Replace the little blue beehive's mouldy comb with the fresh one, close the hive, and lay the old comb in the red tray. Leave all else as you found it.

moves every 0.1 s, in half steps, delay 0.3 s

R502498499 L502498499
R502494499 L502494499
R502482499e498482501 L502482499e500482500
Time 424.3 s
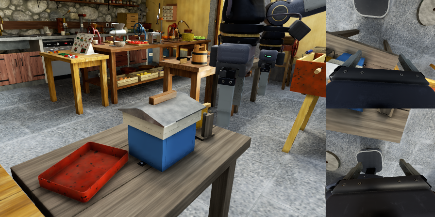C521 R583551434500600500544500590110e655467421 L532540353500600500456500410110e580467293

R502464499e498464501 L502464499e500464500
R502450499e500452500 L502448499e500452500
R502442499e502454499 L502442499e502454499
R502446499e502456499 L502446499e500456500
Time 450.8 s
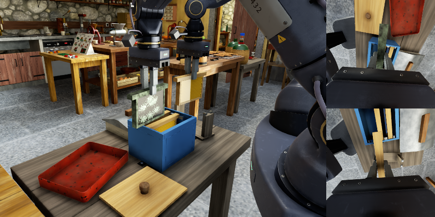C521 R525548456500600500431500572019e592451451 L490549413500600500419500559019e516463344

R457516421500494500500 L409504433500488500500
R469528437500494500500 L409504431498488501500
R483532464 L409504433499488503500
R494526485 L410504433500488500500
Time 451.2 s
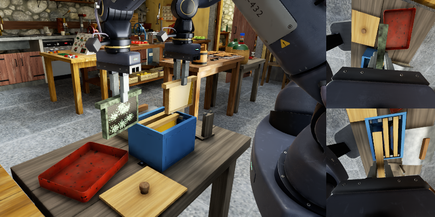C521 R514549434500600500426500567019e581453449 L469551398500600501414500551019e511466336

R501514497 L420504439500488500500
L433504447500490500500
R503500501 L451500463499494503500
L469500476499496503500
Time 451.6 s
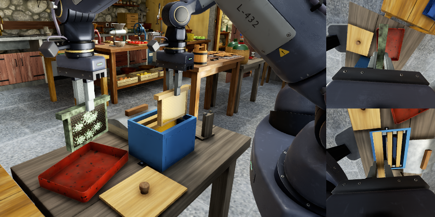C521 R509554426500600500424500565019e572455448 L450552384500600500410500543019e505471332

L488498490
hold
hold
R502498499
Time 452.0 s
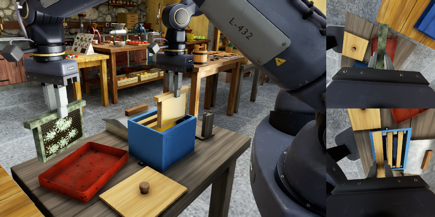C521 R509555426500600500424500565019e572455448 L438553375500600500408500539019e501476331

hold
L503500501
R503498501 L504500503
hold
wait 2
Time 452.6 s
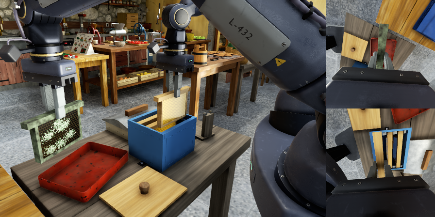C521 R509555426500600500424500565019e572455448 L438553375500600500408500538019e500476331

R503512501501500502500
R501528502
R501550502
R501566502
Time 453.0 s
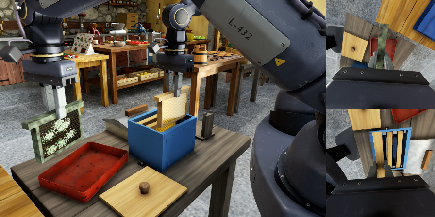C521 R509555426500600500424500565019e572455448 L438553375500600500408500538019e500476331

R502572499
R502570499
R504554498
R504536500
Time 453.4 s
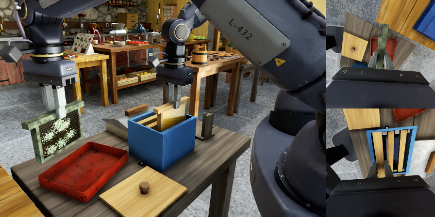C521 R509567426500600500424500565019e567458448 L438553375500600500408500538019e500476331

R502516499
hold
hold
hold
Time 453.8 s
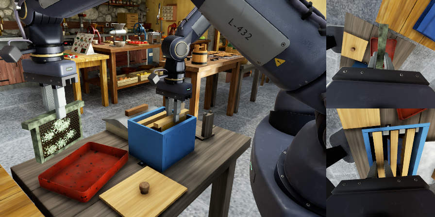C521 R509577426500600500424500565019e560462448 L438553375500600500408500538019e500476331

R502504499498502501500
R500512500
R502520499
R502522499
R502522499
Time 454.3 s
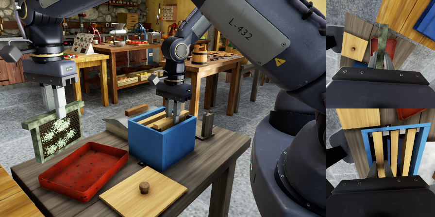C521 R509578426499600500425500566019e559463448 L438553375500600500408500538019e500476331

R502516499
R503510501
hold
hold
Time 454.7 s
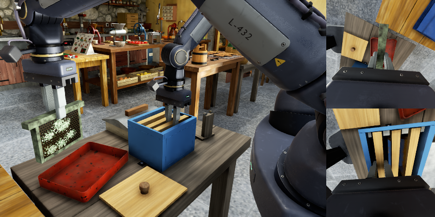C521 R508583426500600500425500566019e556465448 L438553375500600500408500538019e500476331

R502500499500500500510
R502500499500500500505
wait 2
R502498499
R502488499
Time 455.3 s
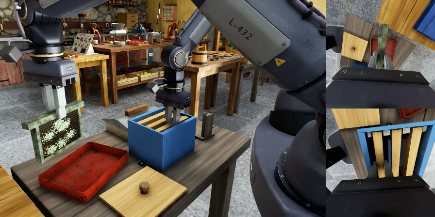C521 R509583426500600500425500566019e555465448 L438553375500600500408500538019e500476331

R502474499
R500452496
R496438488498500501518
R487440464e517486493
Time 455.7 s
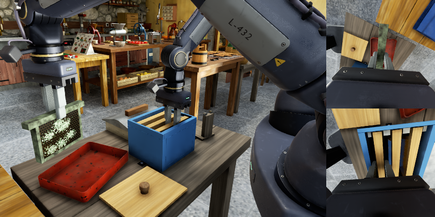C521 R509583426500600500425500566024e556465448 L438553375500600500408500538019e500476331

R478454437500500500500e491496480
R469472417 L502498499
R465488410 L502498499502500499500
R465496405
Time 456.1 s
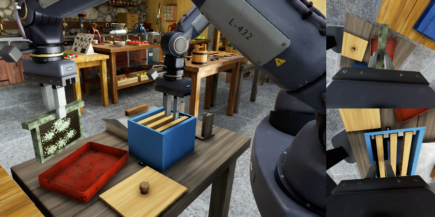C521 R507572423499600499425500566024e561461447 L438553375500600500408500538019e500476331

R464500399
R462508400500498500500
R466520407
R469540417
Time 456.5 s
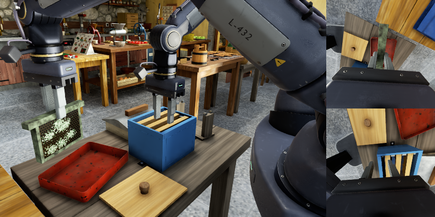C521 R500569405500600500425500566042e554463439 L438553375500600500408500538019e500476330

R473560424
R479580443
R486588462
R494586480
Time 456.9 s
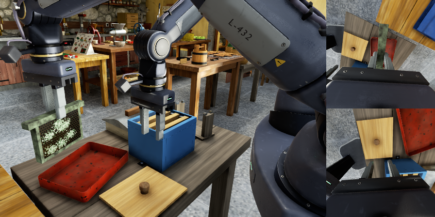C521 R493573386501600500424500565042e543469426 L438553375500600501408500538019e500476331

R498574492
R501554497
R503532501
R503514501
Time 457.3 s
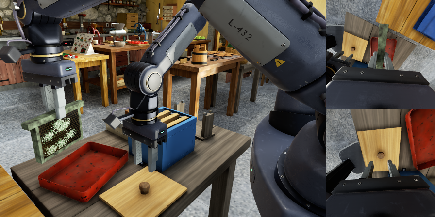C521 R489590377501600500424500565042e533480417 L438553375500600501408500538019e500476330

hold
R503498501
hold
hold
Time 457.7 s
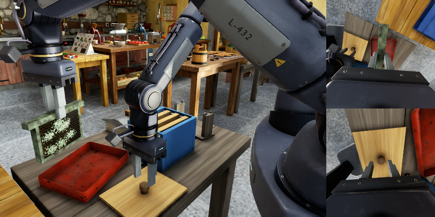C521 R489599376500600500424500565042e530485415 L438553375500600501408500538019e500476330

hold
R501506502
R500516504
R500528504
R501532502
R503528501
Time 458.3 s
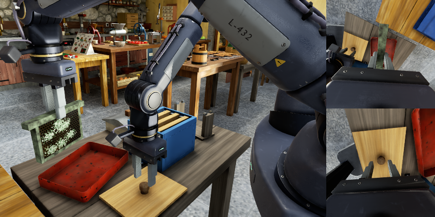C521 R489599376500600500424500565042e530485415 L438553375500600501408500538019e500476330

R501518502501500502460
R501512502501500502460
R503504501500500500460
R503500501500500500465
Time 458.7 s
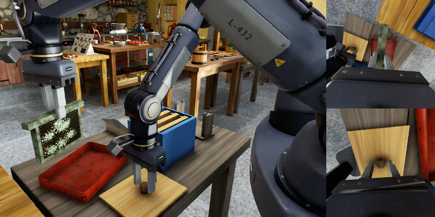C521 R489605377500600500424500565042e528489414 L438553375500600501408500538019e500476330

hold
hold
hold
hold
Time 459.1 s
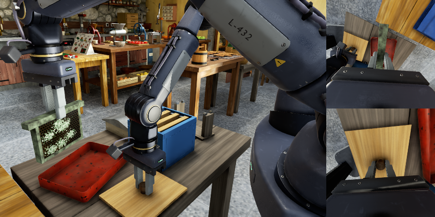C521 R489607377500600500424500565027e528490413 L438553375500600501408500538019e500476330

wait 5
R503486501
R504472503
R503446501
R503422501
R501402502
R502396504
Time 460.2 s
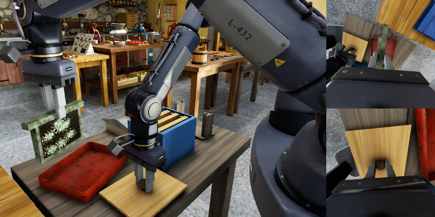C521 R489603377500600500424500565027e529489414 L438553375500600501408500538019e500476330

R504390507
R507392517
R511400533
R512412552e544460552
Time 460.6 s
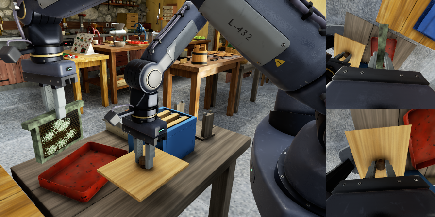C521 R489584378500600500424500565027e535478417 L438553375500600501408500538019e500476330

R517440575
R521468595
R525490602
R525496602
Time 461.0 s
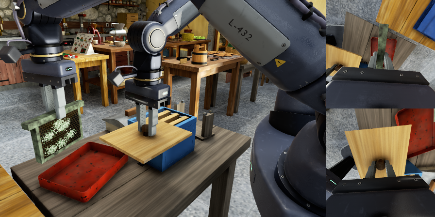C521 R491565385500600500424500565027e544468425 L438553375500600501408500538019e500476330

R524498605
R524498605
R524502605
R525508602
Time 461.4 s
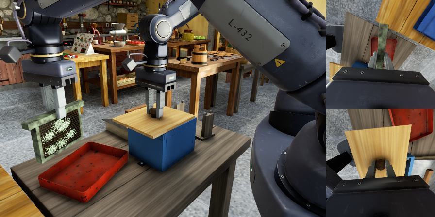C521 R495563406500600500424500565027e553463437 L438553375500600501408500538019e500476330

R519524583
R516536559
R510538531
R506528511
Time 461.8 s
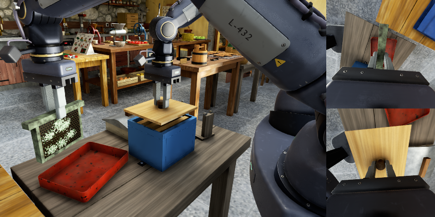C521 R500564427500600500424500565027e561461447 L438553375500600501408500538019e500476330

R502514499
hold
hold
hold
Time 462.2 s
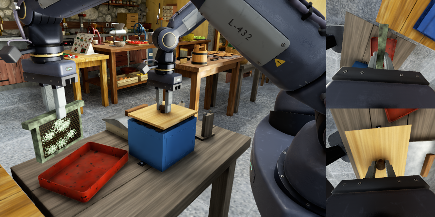C521 R501571433500600500424500565027e560464451 L438553375500600500408500538019e500476330

hold
hold
R499496498
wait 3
R502506499
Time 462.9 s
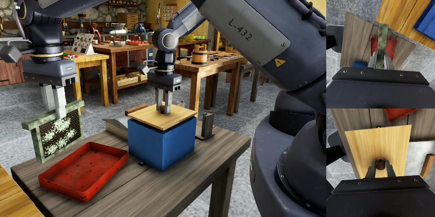C521 R501571433500600500424500565027e560464451 L438553375500600500408500538019e500476330

R502512499
R502516499
R503512501
R503506501
hold
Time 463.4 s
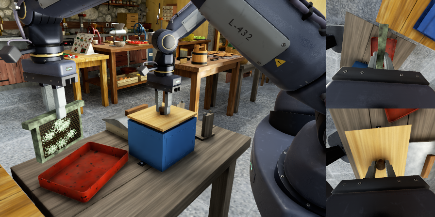C521 R501573433500600500424500565027e559464451 L438553375500600500408500538019e500476330

R502500499
hold
R502502499500500500513
hold
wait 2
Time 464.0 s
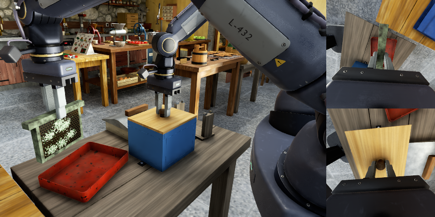C521 R501575433500600500424500565027e558465451 L438553375500600500408500538019e500476330

R502496499
R502486499
R501474502
R498458508
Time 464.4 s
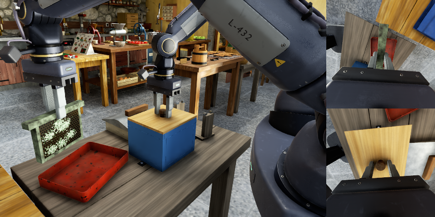C521 R501575433500600500424500565040e558465451 L438553375500600500408500538019e500476330

R491448521
R477456546
R462470573
R452488589
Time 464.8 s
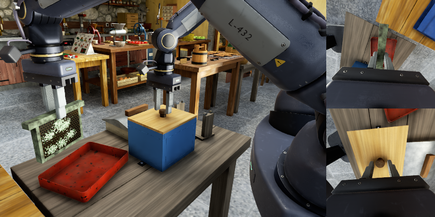C521 R500570434500600500424500565040e560464451 L438553375500600500408500538019e500476330

R450496593
R450500593
R449500591
R450506593
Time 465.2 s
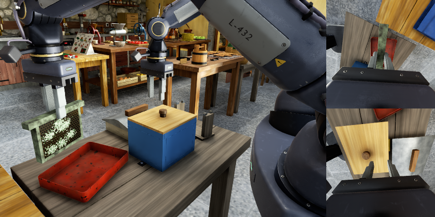C521 R493564447500600500424500565040e561466455 L438553375500600500408500538019e500476330

R452518589
R456536583
R461554571
R474566548
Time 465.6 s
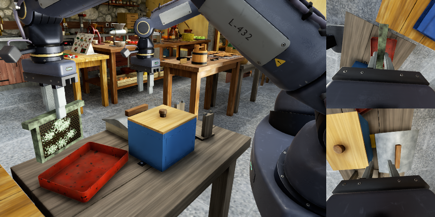C521 R482564466500600500424500565040e555475460 L438553375500600500408500538019e500476330

R486566525
R496550509
R501534502
R502514499
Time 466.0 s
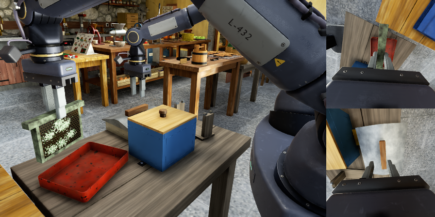C521 R474575480501600500424501565040e546489464 L438553376500600500408500538019e500476330

hold
hold
R501498497
hold
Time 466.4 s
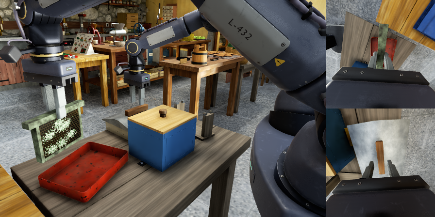C521 R474583482500600500424500565040e545493465 L438553375500600500408500538019e501476330

hold
R502506499
R500516500
R500528500
R500532500
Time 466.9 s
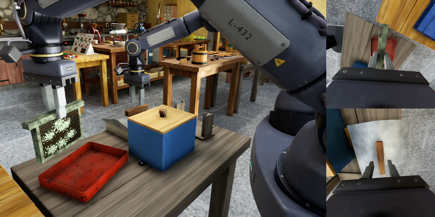C521 R473583482500600500424500565040e545493465 L438553375500600500408500538019e500476330

R502528499498502501500
R502520499498502501460
R502510499500500500500
R502506499
